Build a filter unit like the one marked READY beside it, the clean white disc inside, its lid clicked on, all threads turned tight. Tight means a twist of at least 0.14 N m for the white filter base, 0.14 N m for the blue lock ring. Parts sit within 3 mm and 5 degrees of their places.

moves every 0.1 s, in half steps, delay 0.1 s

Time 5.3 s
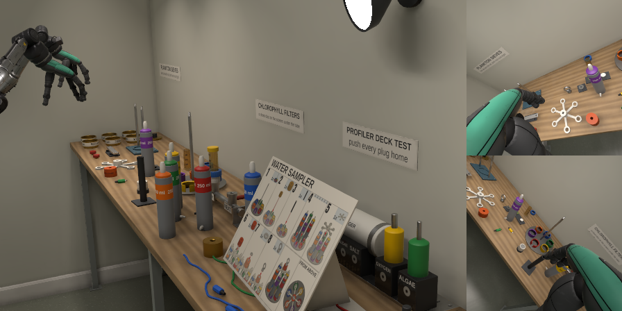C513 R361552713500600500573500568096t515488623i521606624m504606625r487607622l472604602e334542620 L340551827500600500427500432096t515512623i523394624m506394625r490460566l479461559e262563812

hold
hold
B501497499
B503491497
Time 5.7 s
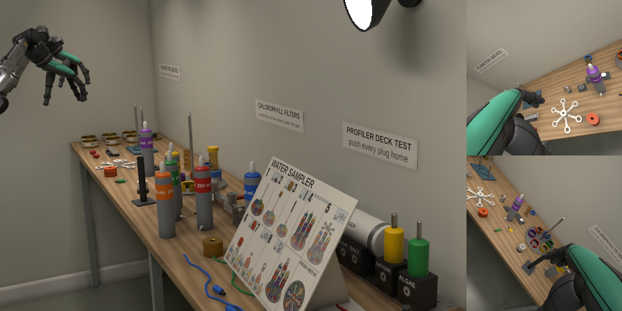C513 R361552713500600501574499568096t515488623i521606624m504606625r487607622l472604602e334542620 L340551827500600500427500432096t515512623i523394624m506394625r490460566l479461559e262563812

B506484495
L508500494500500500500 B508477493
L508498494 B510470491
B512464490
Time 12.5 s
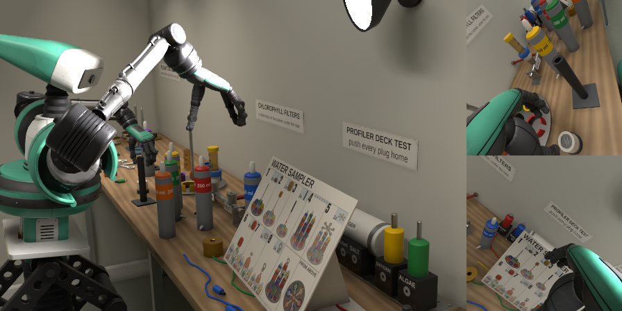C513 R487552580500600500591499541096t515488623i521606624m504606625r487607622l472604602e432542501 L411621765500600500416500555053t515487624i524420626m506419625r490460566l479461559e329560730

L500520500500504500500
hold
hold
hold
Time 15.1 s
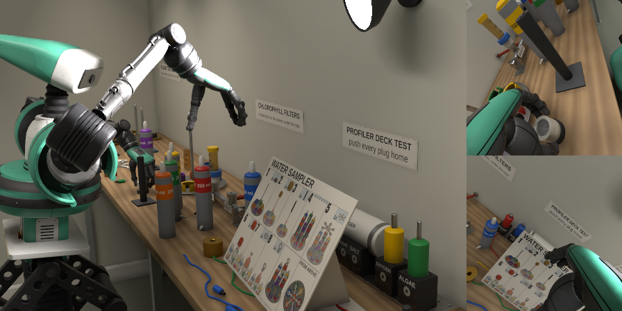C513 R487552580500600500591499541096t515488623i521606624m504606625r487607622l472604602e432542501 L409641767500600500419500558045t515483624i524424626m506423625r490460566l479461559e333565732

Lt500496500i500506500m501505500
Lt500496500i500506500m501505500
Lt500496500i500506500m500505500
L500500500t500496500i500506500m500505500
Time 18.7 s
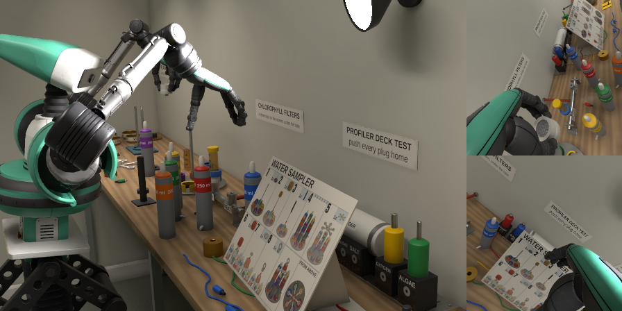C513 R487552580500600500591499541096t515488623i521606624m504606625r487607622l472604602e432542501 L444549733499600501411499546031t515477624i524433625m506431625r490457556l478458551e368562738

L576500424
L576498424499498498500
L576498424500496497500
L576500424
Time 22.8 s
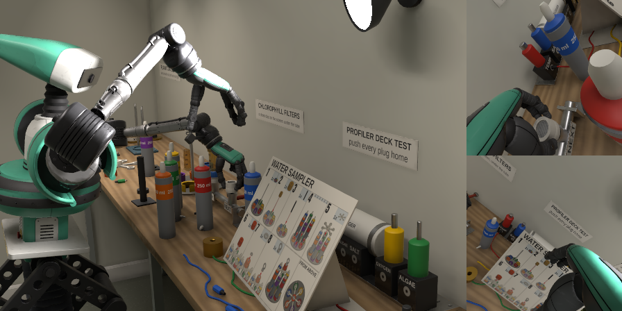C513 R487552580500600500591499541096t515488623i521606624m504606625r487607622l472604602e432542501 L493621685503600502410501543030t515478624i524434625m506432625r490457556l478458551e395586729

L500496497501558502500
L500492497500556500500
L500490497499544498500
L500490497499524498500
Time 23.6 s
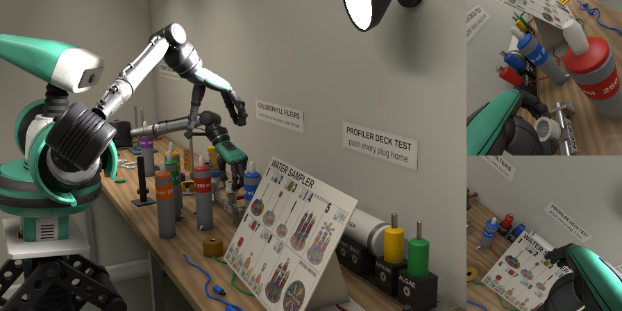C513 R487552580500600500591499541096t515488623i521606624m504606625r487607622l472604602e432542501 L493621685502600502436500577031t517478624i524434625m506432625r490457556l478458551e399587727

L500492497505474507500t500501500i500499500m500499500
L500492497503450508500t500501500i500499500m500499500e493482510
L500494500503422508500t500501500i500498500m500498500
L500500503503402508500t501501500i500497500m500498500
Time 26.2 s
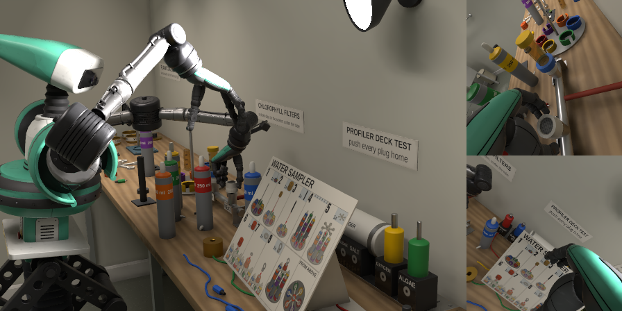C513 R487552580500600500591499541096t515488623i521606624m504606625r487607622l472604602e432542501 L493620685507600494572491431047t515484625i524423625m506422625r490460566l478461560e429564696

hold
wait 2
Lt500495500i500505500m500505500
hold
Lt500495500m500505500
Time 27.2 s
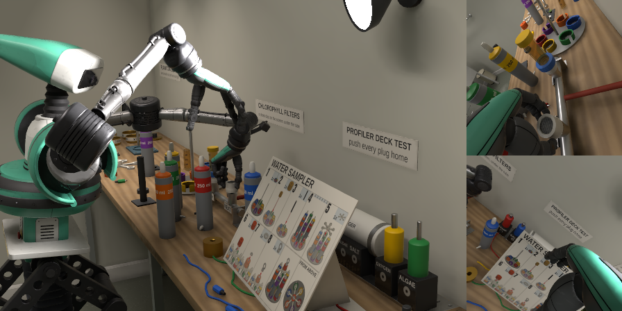C513 R487552580500600500591499541096t515488623i521606624m504606625r487607622l472604602e432542501 L493620685506600494572491431035t515477625i524425625m506429626r490460566l478461560e429564696

Lt500499499m500501499
Lt501492498i500504500m500505498r500500499l501500499
Lt501485496i500508499m500510497r500500497l501500497
Lt501482496i499509499m500511497
Lt501486497i499506499m500509498r500500497
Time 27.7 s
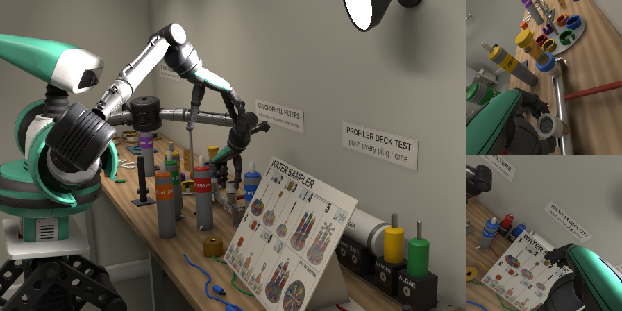C513 R487552580500600500591499541096t515488623i521606624m504606625r487607622l472604602e432542501 L493620685506600494572491431031t515474624i524426625m507430625r490460564l479461558e429564696

L501498502500514500500i499506499r500500497l501500498e495480503
L502498503500538500500l501500498
L502500506499568498500t501485496i500507499m499510497r500500497l500500498e480468534
L503500505499596498500t502483495i500508498m499511496r500500497l500500498
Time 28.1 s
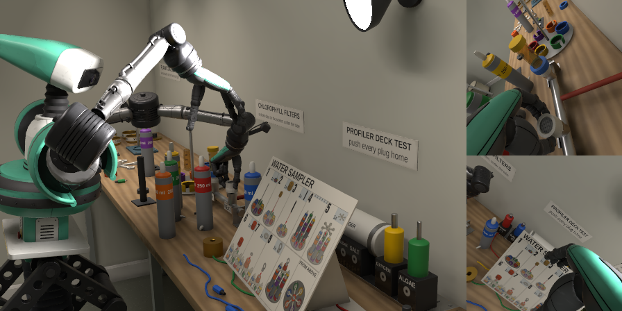C513 R487552580500600500591499541096t515488623i521606624m504606625r487607622l472604602e432542501 L493620685505600493558492419031t515474624i523426625m506430626r490460561l479461555e428561698

L505500507500612500500t503481494i499509498m500512496l500500498
L507500507500616500500t503480494i499509498r500499498l500499498e451470562
L508500504499618498500l500499498e446482565
L508500501500618497500t505478494i500507499
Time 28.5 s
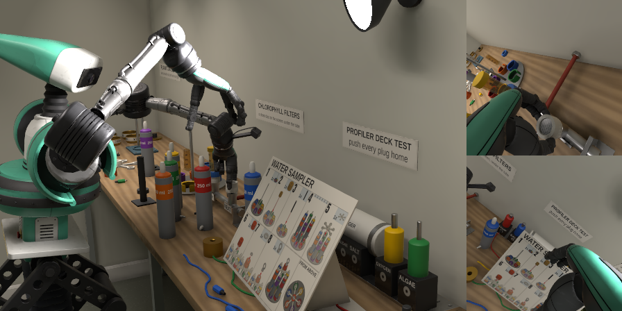C513 R486551580501600501591499541096t515488623i521606624m504606625r487607622l472604602e432542501 L493620686498600491482491402030t513475624i523428625m506431625r491460558l479460553e420555709

L507500500500618497500r499499499l500499499
L508500497499618498500
L507500495499616498500e440510550
L505500494499616498500r500499499l500499499
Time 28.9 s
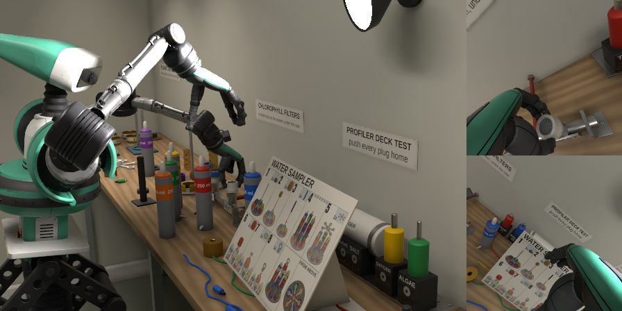C513 R486551580500600500591499541096t515488623i521606624m504606625r487607622l472604602e432542501 L493621686492600496414491449030t513475624i523428625m506431625r490459557l478459552e407555723

L505500494500612500500
L504500492499604498500
L501500492499600498500
L501500492497600500500
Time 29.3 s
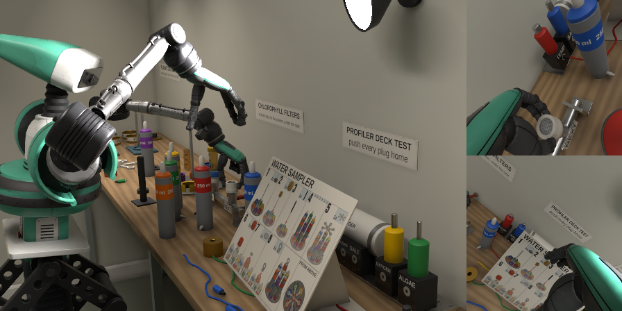C513 R487551580500600500591499541096t515488623i521606624m504606625r487607622l472604602e432542501 L493621687491600503404491525030t514475624i524428625m506431625r490458556l478458551e399560729

L499500491497600500500e524526488
L497500490497604500500e540524477
L497500490500610500500e557526462
L496500491498616501500e568526447
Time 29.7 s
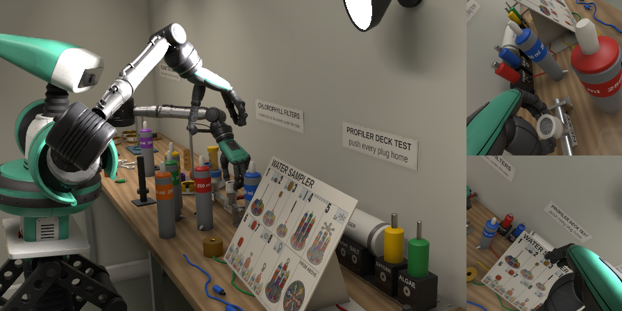C513 R487552580500600500591500541096t515488623i521606624m504606625r487607622l472604602e432542501 L494621686496600508446491583030t514475624i524428625m506431625r490458556l478458551e403566727

L494500492498620501500e576516431
L493500493498620501500e579508417
L493500493501618502500e577500404
L491500494501606502500e568498405
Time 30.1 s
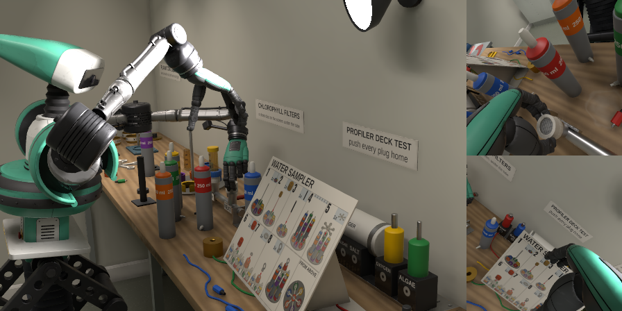C513 R487552580500600500591500541096t515488623i521606624m504606625r487607622l472604602e432542501 L494621686504600508528491596030t514475624i524428625m506431625r490458556l478458551e418569714

L492500496501588502500e547496418
L492500496500558503500
L493500497501526502500
Lt504478493m499509497r500499500
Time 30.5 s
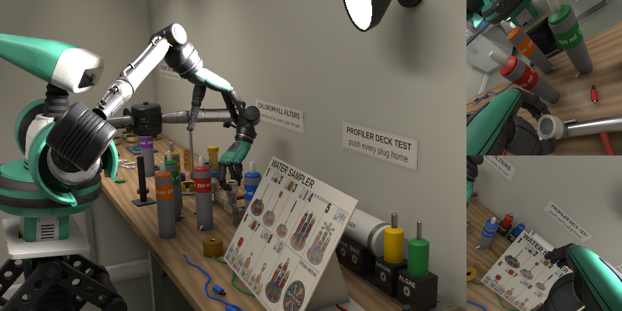C513 R487552580500600500591500541096t515488623i521606624m504606625r487607622l472604602e432542501 L494621685507600506573491568030t515476625i524429625m506432625r490458556l478458551e429568697

hold
Lt504478494m500508498
L493500500t502489498i499503499m500504499
L494500502t500500501i500499500m501500500r500501500
L495500503498484501500t500501500m500499500
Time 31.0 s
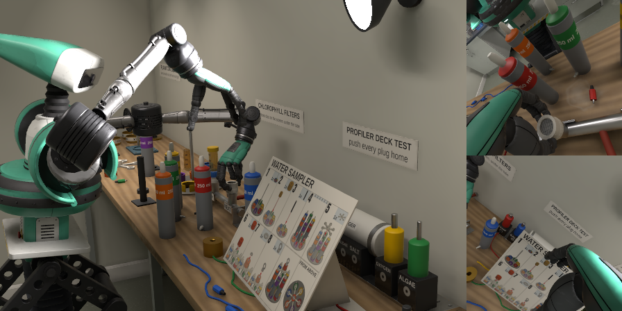C513 R487552580500600500591500541096t515488623i521606624m504606625r487607622l472604602e432542501 L494621685507600506574490567031t515476625i523429625m506433625r490457556l478458551e429568697

L496500505498460501500t500501500i500498500m500498500
L497500507500430500500t501501499i500497500m500497499
L499500508500406500500t501501499i500496500m500496499e448504589
L499500506498394501500t501506499i500494500m500492499r500502502l500501501
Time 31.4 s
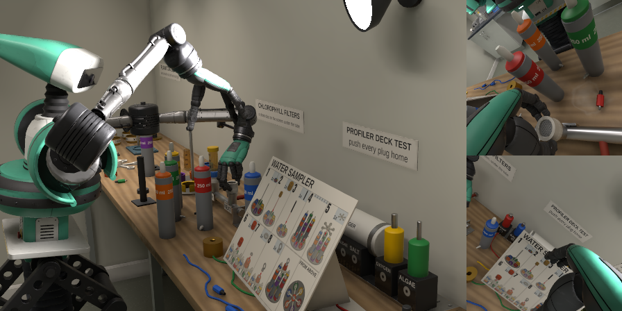C513 R487552580500600501591499541096t515488623i521606624m504606625r487607622l472604602e432542501 L493621686505600508553490585036t514479625i523427625m506430625r490458556l478458551e425569704

L500500503498390501500t501505500i500496500m500492500r500501506l501502505e425496585
L500498500499388498500i500499500r500501505l500502504
L500498500499388498500m500499500l501502506
L500498500499390498500m500502500r500500502e434476549
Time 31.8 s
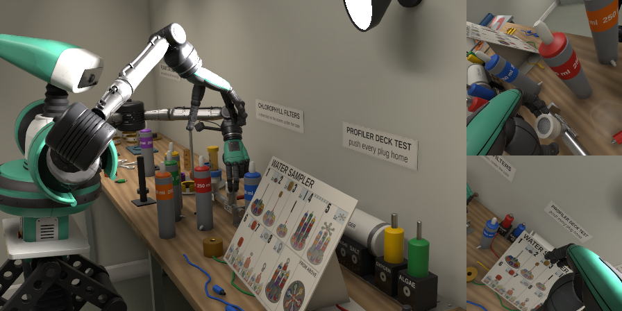C513 R487552580500600501591499541096t515488623i521606624m504606625r487607622l472604602e432542501 L493621687498599510477490597048t515484624i523422625m506421625r490460561l478460554e410568721

L500500500499396498500r500500502l501500504
L502498499498400497500t500499500r500500502l500500502e465460520
L502498499499404498500r500500502
L500498500497406500500r500500502
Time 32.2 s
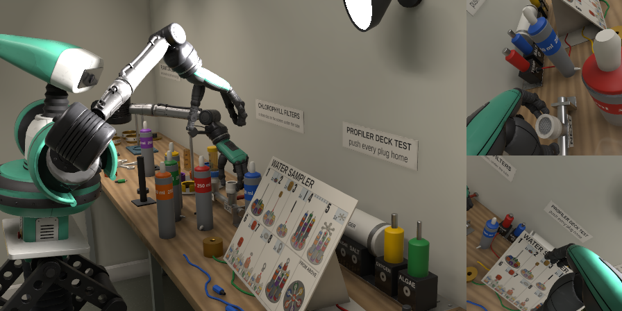C513 R487552580500600500591499541096t515488623i521606624m504606625r487607622l472604602e432542501 L493621686493600506416491553047t515484624i523423625m506422625r490460563l479461559e399562729

L500498500499406498500r500500502e505460489
L500500500500402500500
L503498500500396500500
L500502500500392500500e548480461
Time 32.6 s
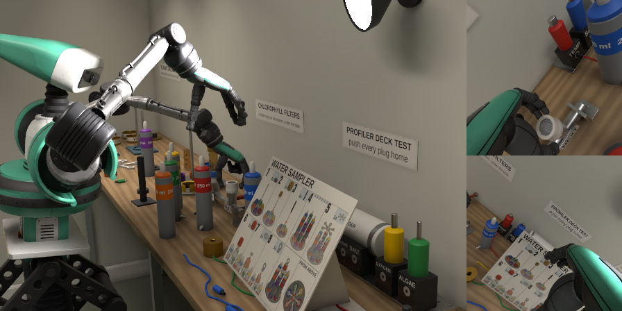C513 R487551580500600500591499541096t515488623i521606624m504606625r487607622l472604602e432542501 L493621686492600499401492487046t515484624i523423625m506423625r490460565l478461559e400554727

L500498500500390500500
L500498500500388500500
L500500500501388502500e564502438
L499500498500390503500
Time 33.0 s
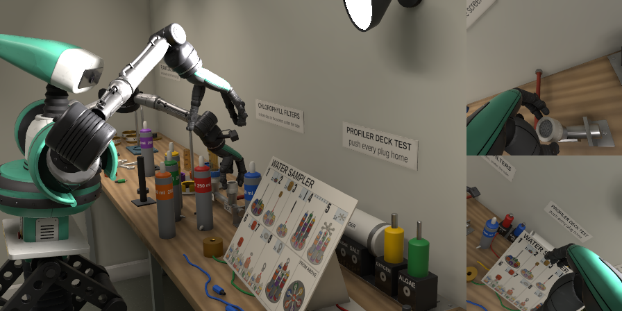C513 R487552580500600500591499541096t515488623i521606624m504606625r487607622l472604602e432542501 L494621686496600493440492420046t515484624i523423625m506423625r490460566l478461559e411552718

L498500497500390503500e558512432
L498502497500388503500
L498500497498390501500
L498500497498392501500
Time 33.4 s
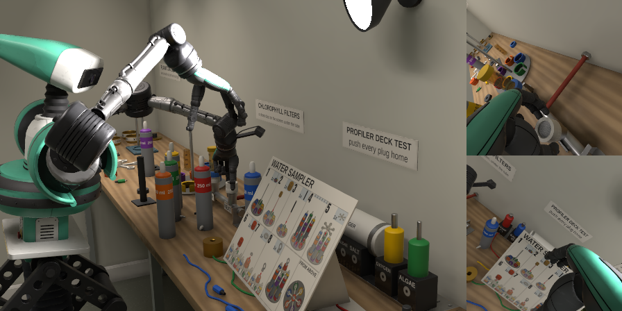C513 R487552580500600500591499541096t515488623i521606624m504606625r487607622l472604602e432542501 L494621687502600492517491402046t515484624i523423625m506423625r490460566l478461559e423554705

L496500498500406500500
L498500497500424500500e523520459
L499500498500454500500
L500500500500482500500
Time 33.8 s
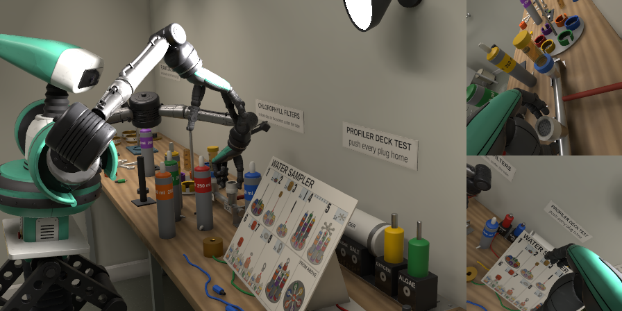C513 R487552580500600500591499541096t515488623i521606624m504606625r487607622l472604602e432542501 L494621686507600495576491436046t515484624i523423625m506423625r490460566l478461559e429561695

hold
hold
Lt500498500i500501500m500501500
Lt500495500i500504500m500504500
hold
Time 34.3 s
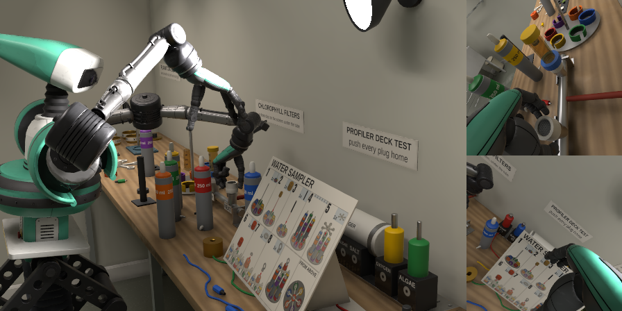C513 R487552580500600500591499541096t515488623i521606624m504606625r487607622l472604602e432542501 L494621686508600495581491442046t515483624i523423625m506423625r490460566l478461559e430561694

Lt500496500i500504500m500504500
Lt500496500i500504500m500504500
Lt499496500i500504500m500504500
Lt499496500i500504500m500501500
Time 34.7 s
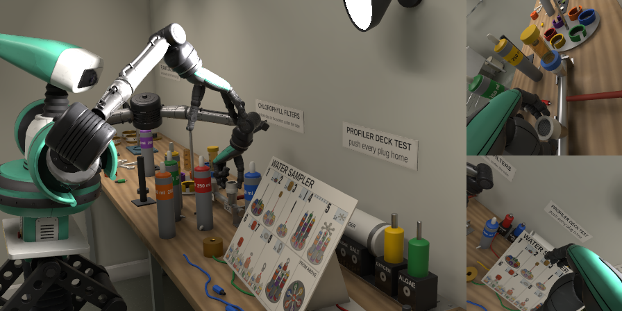C513 R487552580500600500591499541096t515488623i521606624m504606625r487607622l472604602e432542501 L494621686508600495581491442036t516478624i523428625m506427625r490460566l479461559e430561694

Lt500495499i500501500m500502500
Lt501487497i500505499m500505498r500500498l500499498
Lt502480494i499509498m500510497r500500497l501500497
L500500500500502500500t502480494l501499497
L498498501500522500500t502479494i499511498m500511497r500500497l501499498
L498498501500548500500r500500497l501500498
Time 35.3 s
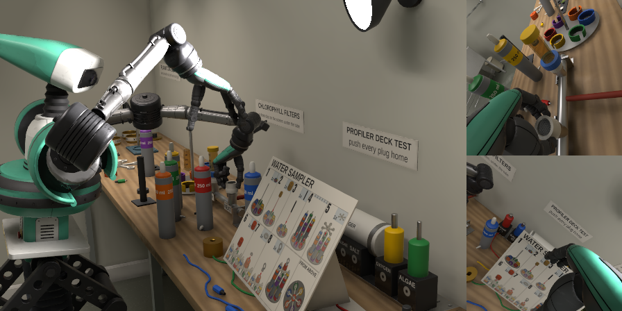C513 R487552580500600500591499541096t515488623i521606624m504606625r487607622l472604602e432542501 L494621686508600495581491441031t516475624i524429625m506429625r490460563l479461557e430561694

L500498503500576500500l500500498
L501498504500600500500r500500497l500500498e470464548
L502500503500612500500
L502500503500616500500t501479494r500499497l500499498
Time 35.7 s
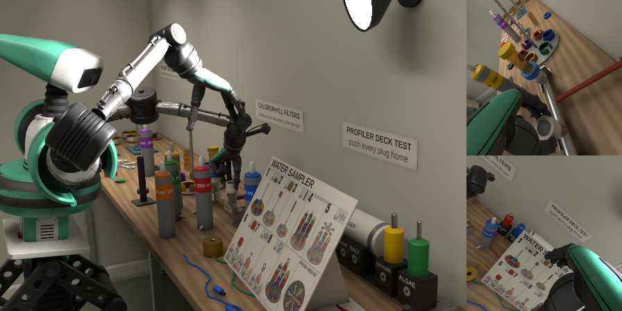C513 R487552580500600501591499541096t515488623i521606624m504606625r487607622l472604602e432542501 L494621686504600492540491409031t516476624i524430625m506430625r491460560l479460554e426557701

L502498503500616500500e446474565
L502500503500616500500
L502500503499616498500r499499499l500499499
L502498503499616498500e435502563
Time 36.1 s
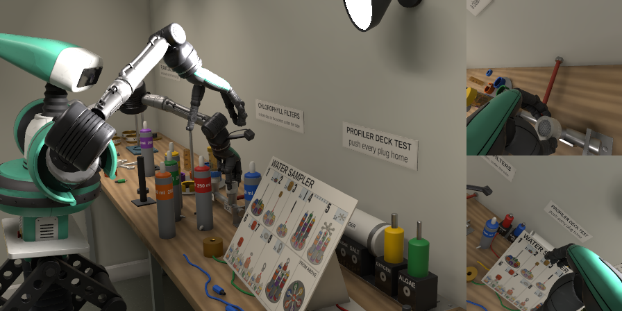C513 R487552580500600501591499541096t515488623i521606624m504606625r487607622l472604602e432542501 L494621686496600493457491410031t516476624i524431625m506430625r491459557l479459552e415552714

L501500504499616498500
L502500503500614500500m500509497r500499499l500500499e446518545
L502500503500606500500
L500500503499598498500
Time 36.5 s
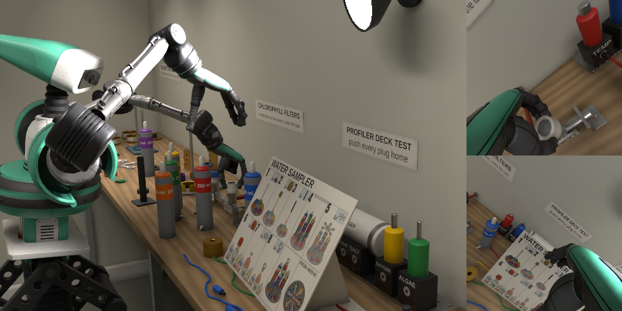C513 R487552580500600501591499541096t515488623i521606624m504606625r487607622l472604602e432542501 L493621686491600498404491473031t517476624i524430625m506430625r490458557l478458551e402554725

L501500504497594500500
L501500504498592501500e499532506
L501500504498592501500
L500500503498598501500
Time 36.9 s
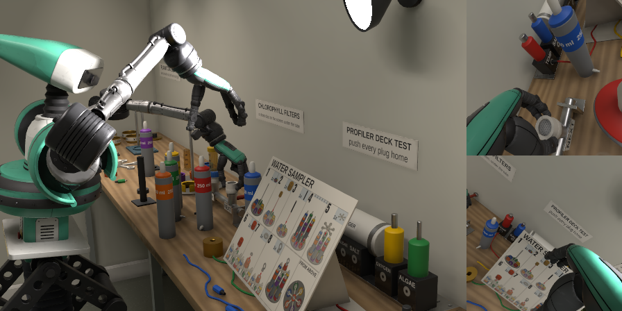C513 R487552580500600501591499541096t515488623i521606624m504606625r487607622l472604602e432542501 L493621686492600505410491542031t517475624i524430625m506430625r490458556l478458551e399560729

L500500503498602501500
L500500503498608501500
L500500503498612501500t498480494i498511497r500499500
L498500501500616503500e579510425
